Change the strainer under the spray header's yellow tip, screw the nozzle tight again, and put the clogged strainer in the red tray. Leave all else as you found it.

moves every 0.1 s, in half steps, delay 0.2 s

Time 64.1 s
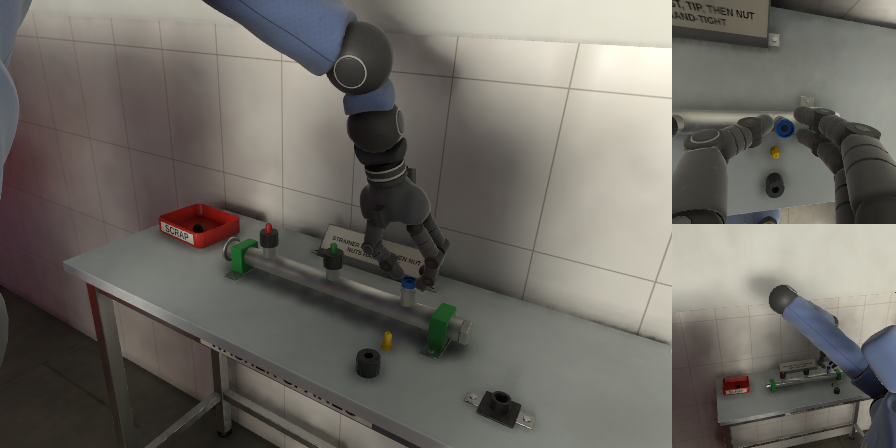C524 R532596429529595514582483446026t500475676i515522676m485526678e414458411

R458520433e469512501
R467564449496502497500e488546526
R484580471e504560541
R494568487496500499500e510554538
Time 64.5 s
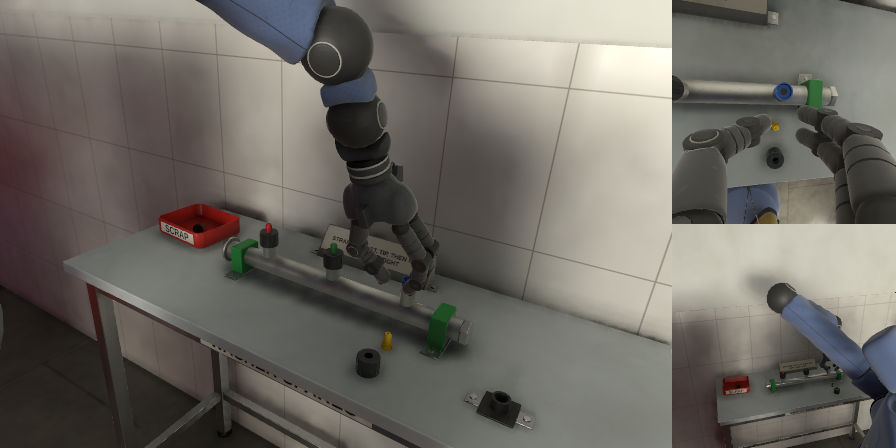C524 R525596417530595513582482445030t500473677i515525678m485526678e407455407

R497536493
R497508495
hold
hold
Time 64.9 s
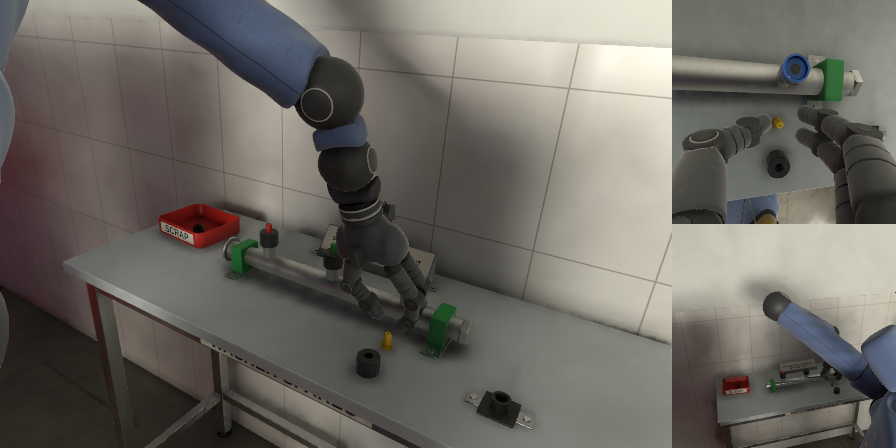C524 R524608415530595511581480446030t500473677i515525678m485526678e408464413

R500508498t500504500i500496500m500496500
R500518498t500504499i500497499m500497499
R500520498t500513495i500491497m500490497
R498516498t500504499i500498500m500497500
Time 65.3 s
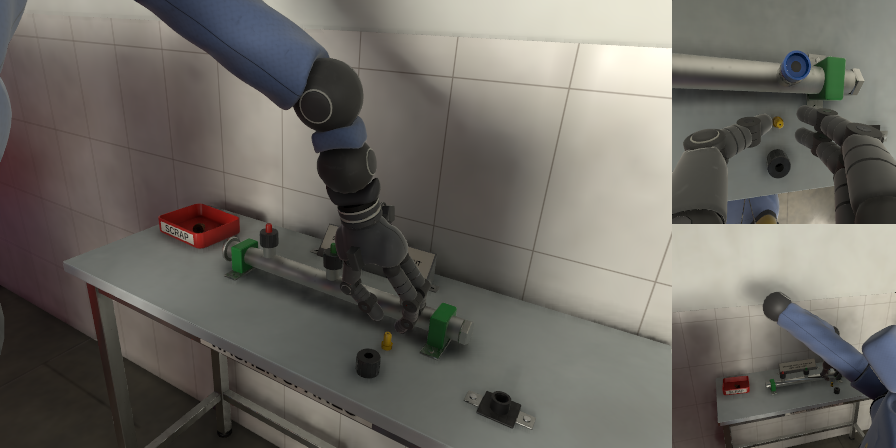C524 R524609415530595511581480446026t500475677i515524678m485524678e408465414

R499514496t500509497i500493498m500493498
R499514496t500498502i500501501m500501501
R498514498t500494502i500503501m500503501
R498514498i500504502m500504502
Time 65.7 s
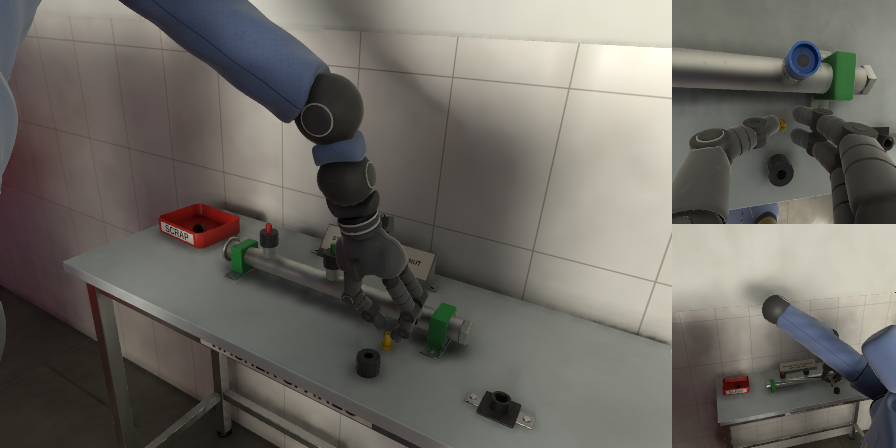C524 R524613415530595511581480446010t500484674i515517676m485517676e408469416

hold
hold
hold
hold
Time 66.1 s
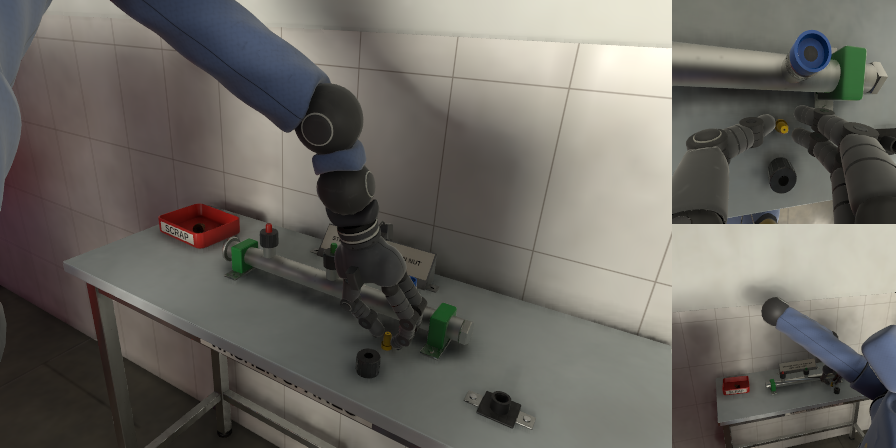C524 R524616415530595511581480446021t500477676i515521678m485521678e409471418

R500498498
hold
Rt500504501i500495500m500495500
R498500500
Rt500504500i500495500m500495500
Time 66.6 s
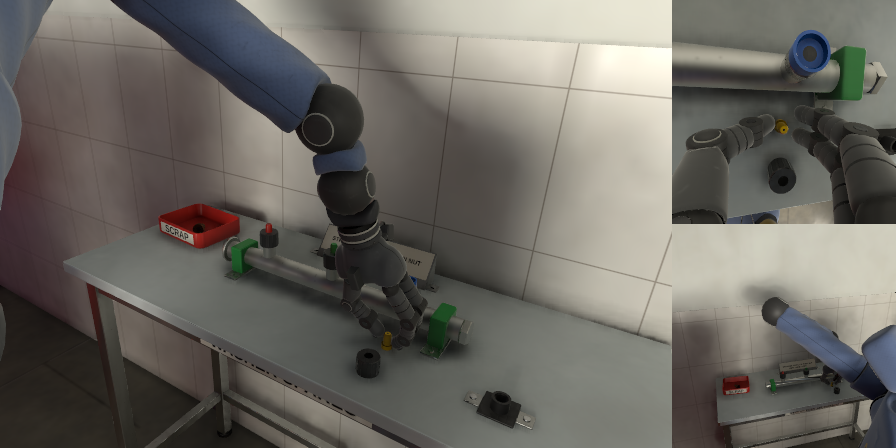C524 R524616415530595511581480446021t500477676i515521678m485521678e409471418

R498500500t500506500i500495500m500495500
Ri500495500m500495500
Rt500505500i500495500m500494500
Rt500501500i500495500m500499500
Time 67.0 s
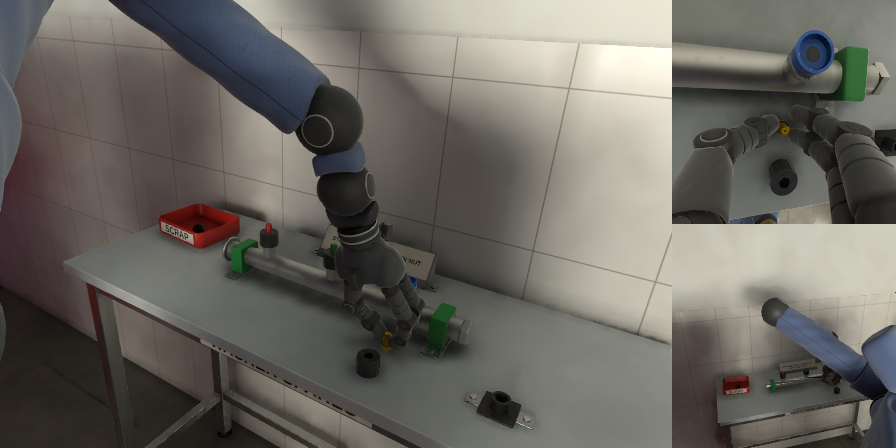C524 R524617415530595511581480446008t500484677i515515678m485515678e409472418

Ri500495500
Rt500503499i500499500m500497499
Rt500506498i500499499m500494498
R498486498t500507498i500499499m500493498e507492497
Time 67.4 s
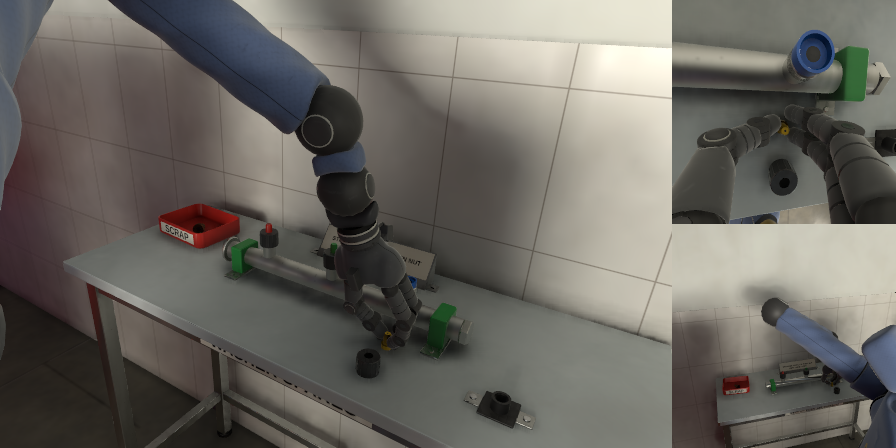C524 R524617415530595511581480446004t500485677i515509678m485514679e409472418

R498470498i500498499e504478488
R498456498t500505498m500493498
R498448498
R500436500
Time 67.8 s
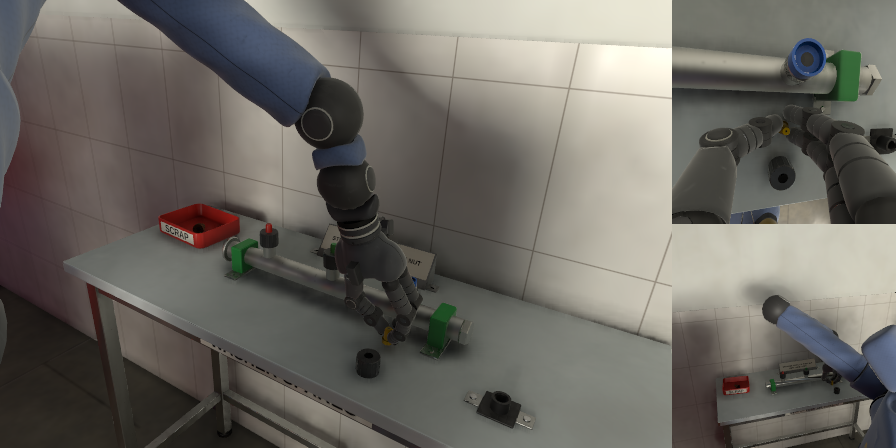C524 R524613415530595511581480446001t500487677i515508677m485514679e409469417

R502422502498502500500e484456469
R507412509e481452465
R511408518496502497500e483458467
R521426536e493476483
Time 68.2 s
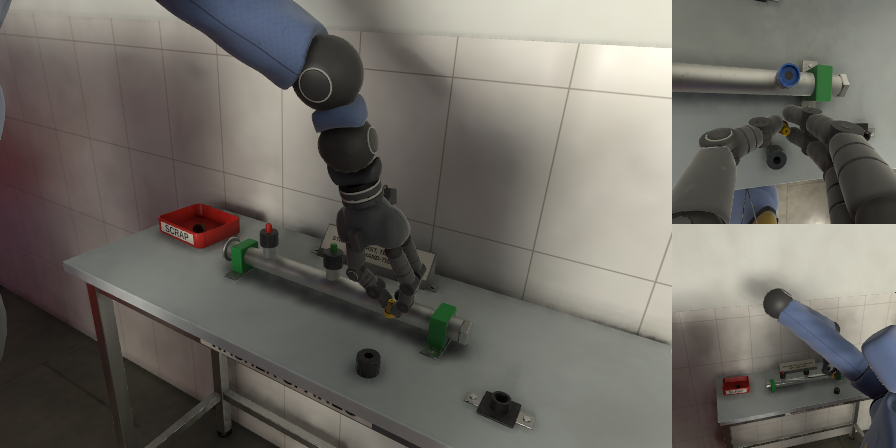C524 R524599416531595510581480445001t500487677i515507677m485514679e406460410

R534456556494502497500e515500506
R536494558
R526520542496502497500
R513524520
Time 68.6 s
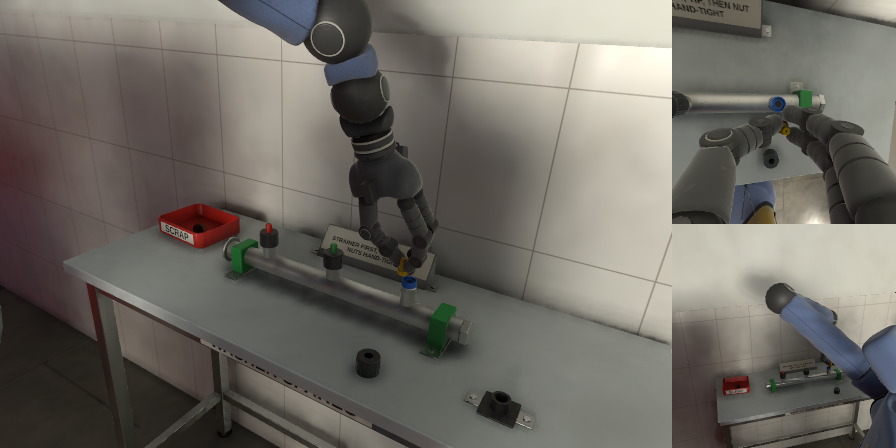C524 R530587425532594507580476445001t500487677i515507677m485514679e404454406

hold
hold
R499496496
hold
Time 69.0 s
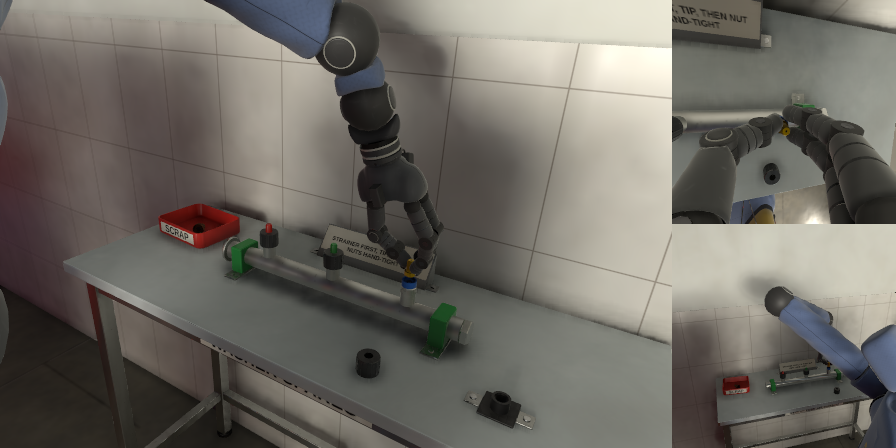C524 R532591430533594505580475445001t500487677i515507677m485514679e407458410

R500502500
R500506498498500500500
R498508498496500499500
R498510498
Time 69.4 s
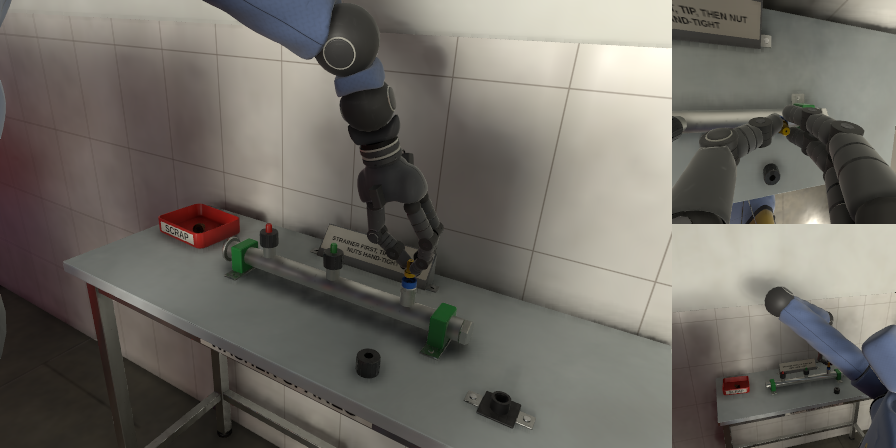C524 R532591430533594505580475445001t500487677i515507677m485514679e407459410

R498508498
R499504496
hold
hold
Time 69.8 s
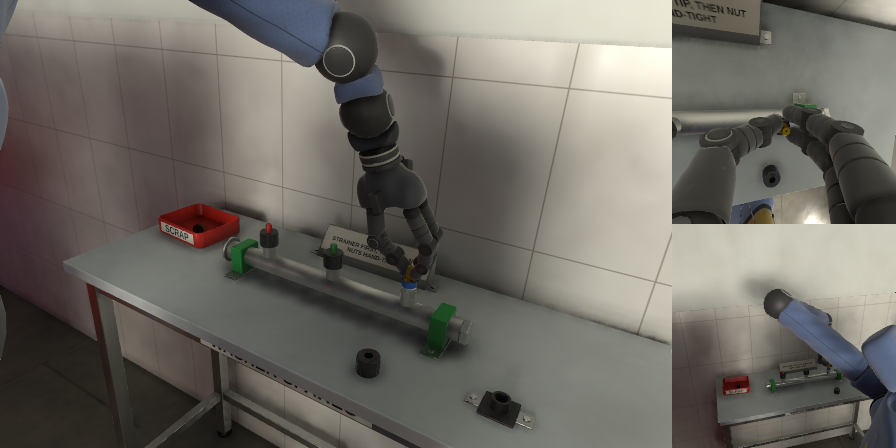C524 R533594430533594504579474445001t500487677i515507677m485514679e407461412

hold
R498496498500498500500t500502499m500496499
R498496498500496500500t500500501m500499500
Rt500499500i500502500m500501500
Rt500497500i500503500m500503500
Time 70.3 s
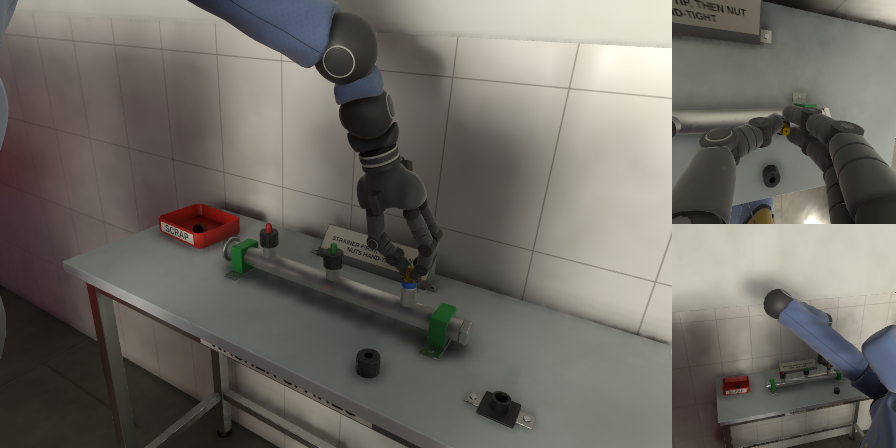C524 R532594429533594504580474446001t500487677i515507677m485514679e407461412

R500494498t500496499i500505500m500504499
R500488498t500492499i500510500m500507499
R498472498t500486500i500518501m500513499e507484491
R494458489501500504500t500485500i500519501m500514499e509470481
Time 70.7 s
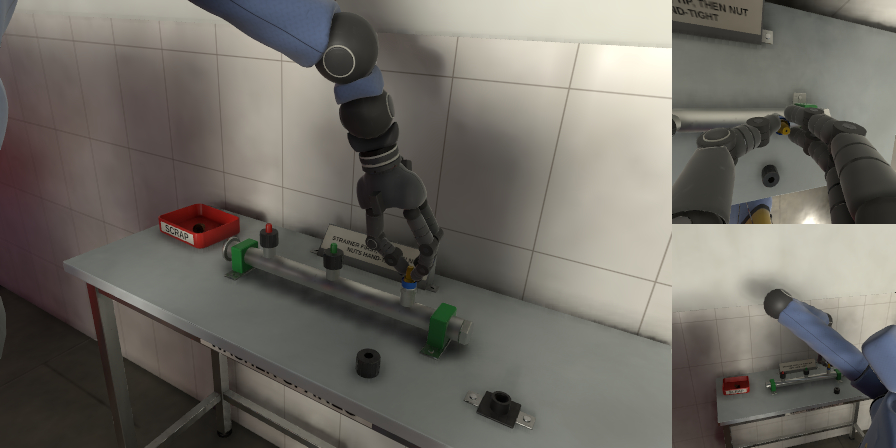C524 R532594429533594504580474447007t500484677i515510677m485517679e407461412

R479456462500500510500e514458474
R464464434498500516500m500505500e515452470
R450480416497500518500e514454472
R447498409497500518500e515464478
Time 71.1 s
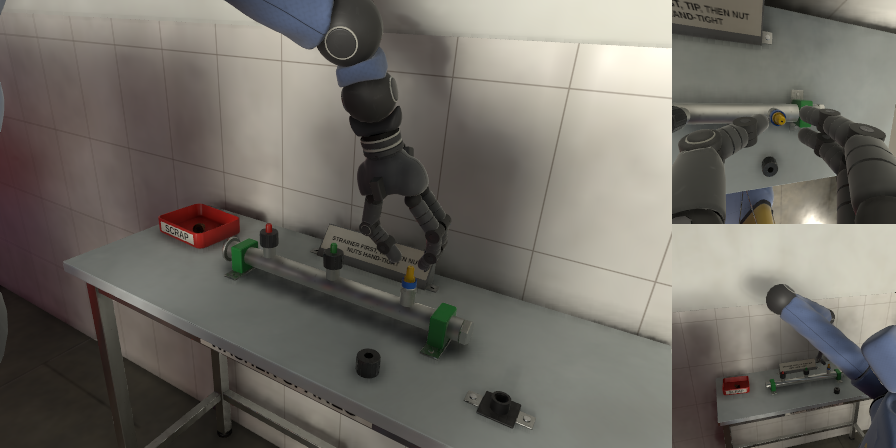C524 R531587426530595504581477447039t500468677i515529678m485531678e407454407

R450524416497500520500e536478491
R457550425494500523500
R468576443494500523500
R481590463497500522500e592534544
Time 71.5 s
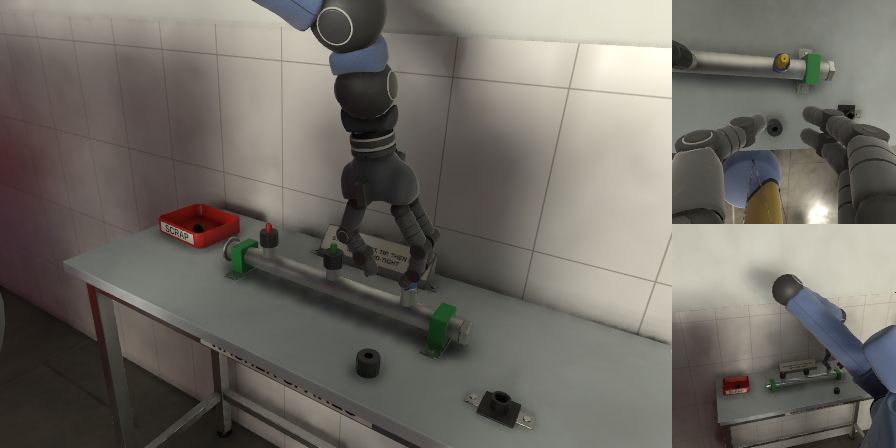C524 R521586411519598503583485447042t500467677i515532678m485532678e410445401

R489584480498500516500e587538540
R496564489498500512500e566534532
R497532493
hold
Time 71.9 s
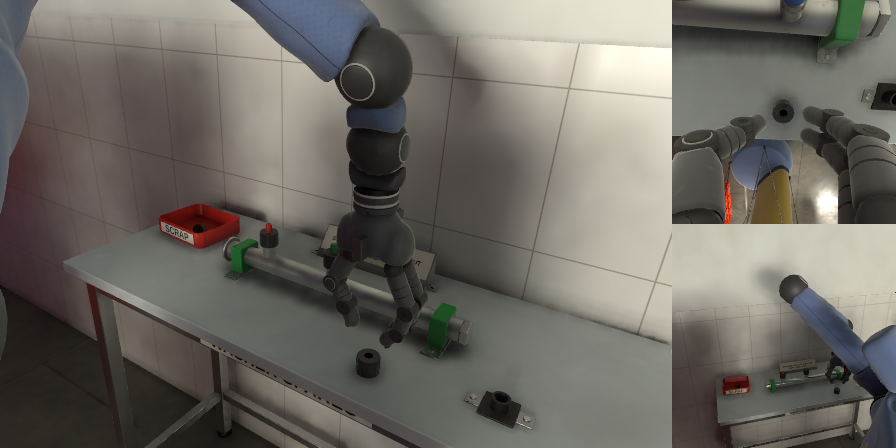C524 R515603400504600501585497447042t500467677i515532678m485532678e426450408

hold
hold
hold
R498510500
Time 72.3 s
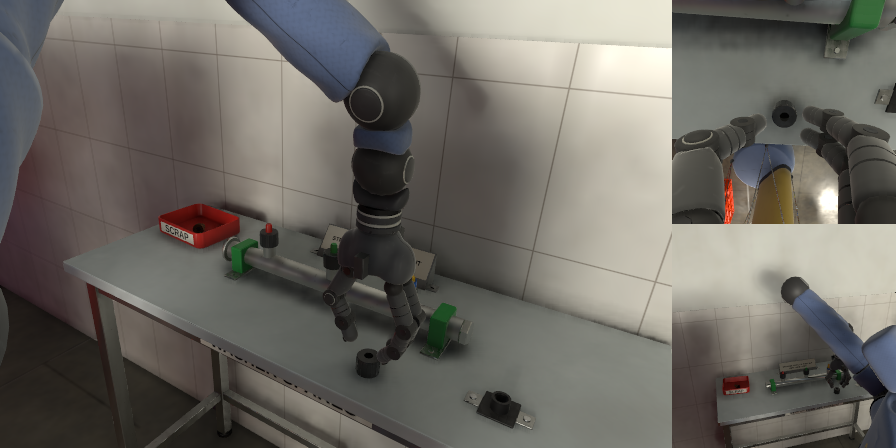C524 R515609400500600500585500447042t500467677i515532678m485532678e430453410

R496522497
R496526497
R498522498
R500520498
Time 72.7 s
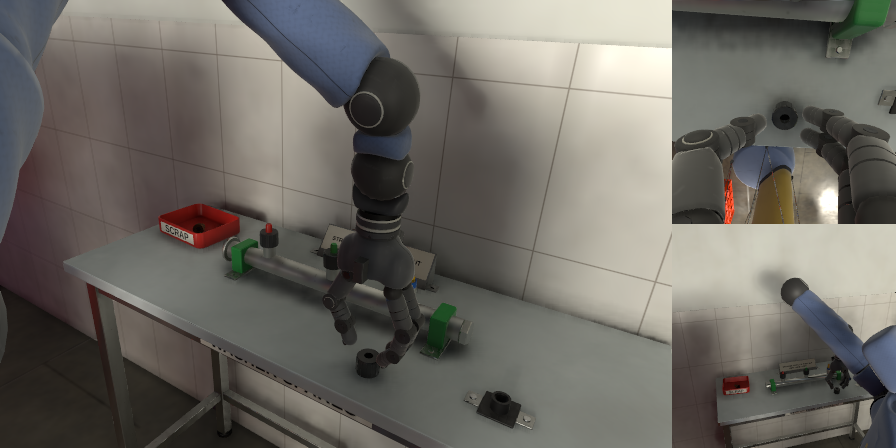C524 R515612400500600500585500447042t500467677i515532678m485532678e431455412

R498518498
R498510498
hold
hold
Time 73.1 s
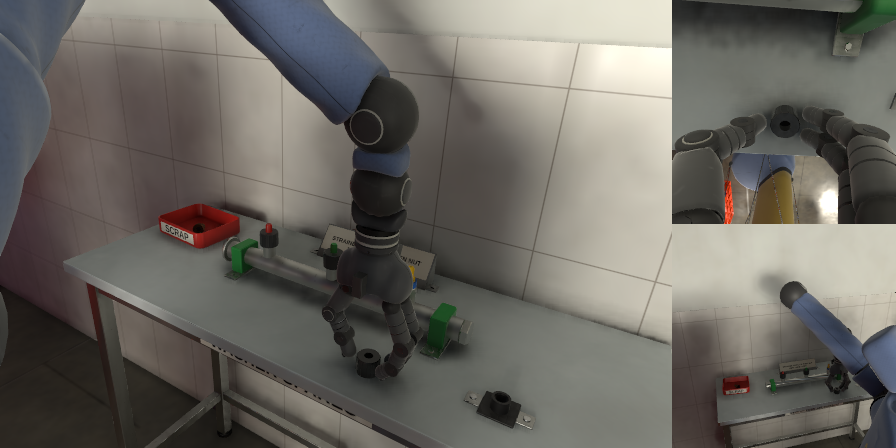C524 R515617400500600500585500447042t500467677i515532678m485532678e433459414

hold
hold
R500500498t500505500i500495500m500495500
R500502498
Rt500505500i500495500m500495500
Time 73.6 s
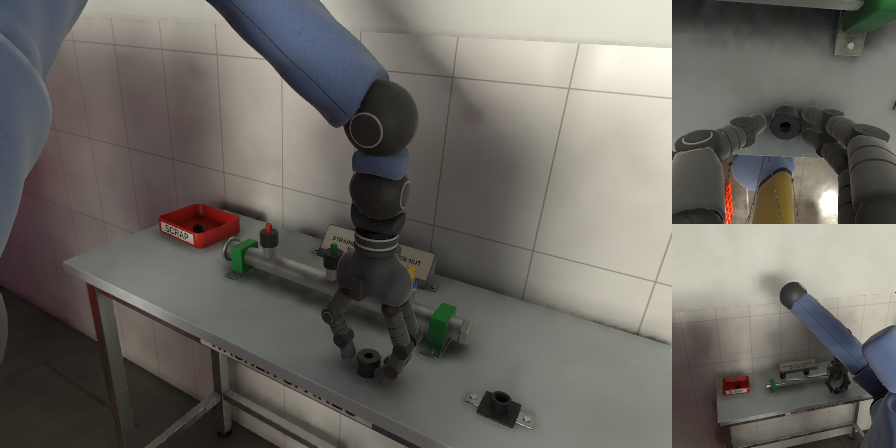C524 R515617400500600500585500447042t500467677i515532678m485532678e433459415

Rt500505500i500495500m500495500
Rt500505500i500495500m500495500
Rt500505500i500495500m500495500
Rt500502499i500499499m500498499
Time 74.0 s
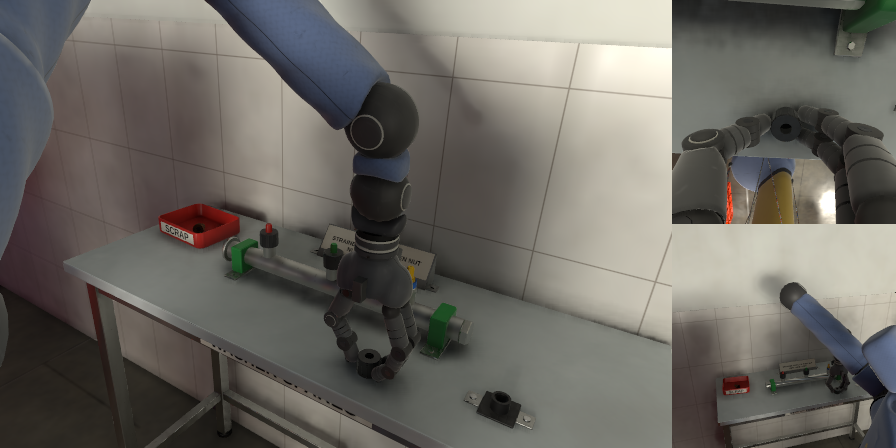C524 R515618400500600500585500447029t500473677i515525678m485526678e433460415

R498494498t500506497i500496498m500496498
R498478498t500511496i500492497m500492497
R498458498t500512496i500491497m500491497e496472483
R498442498
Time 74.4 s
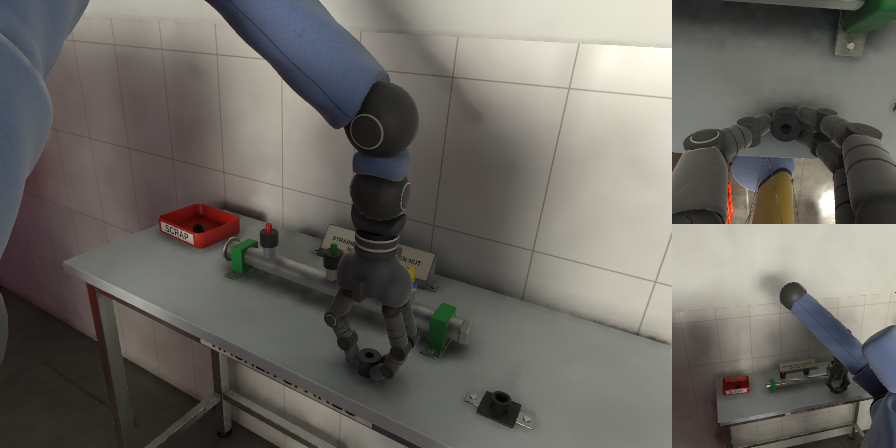C524 R515618400500600500585500447027t500475676i515524678m485524678e433460415

R500432498
R503418505
R506402511e479444454
R515398522e485444453
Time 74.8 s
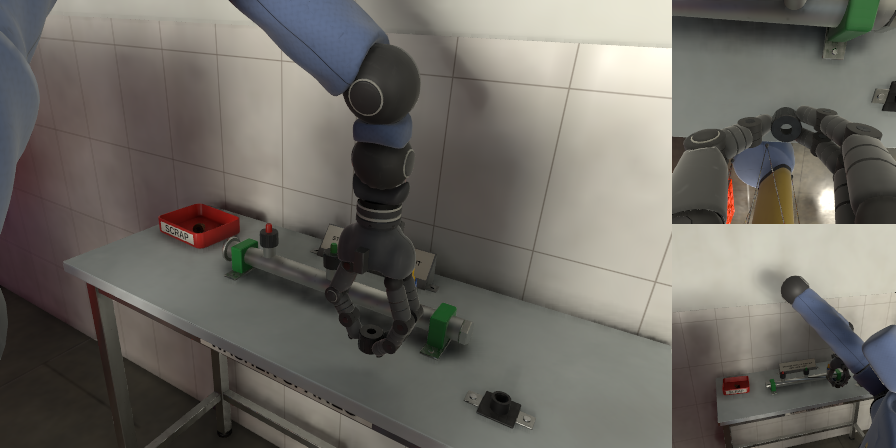C524 R515605400500600500585500447026t500476676i515524677m485524678e429452409

R523406534e498456461
R536430556
R547456574
R554482583
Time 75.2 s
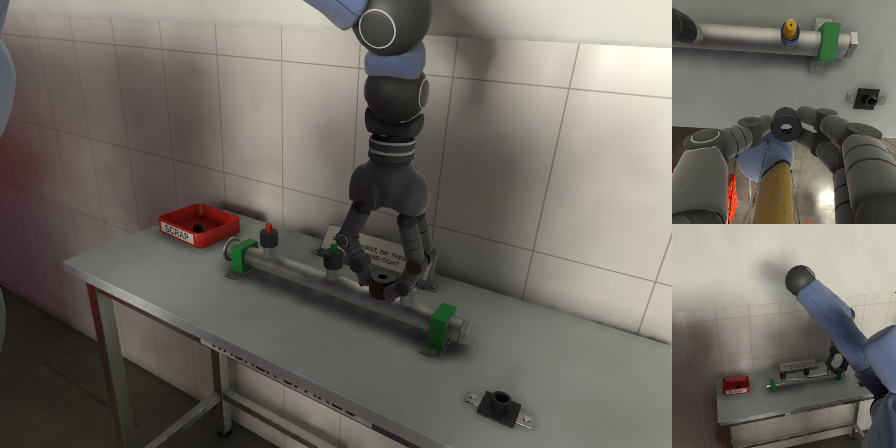C524 R519585406500600500585500447026t500476676i515524677m485524678e425440399

R552502583e561520521
R539518565
R524524540
R509516520
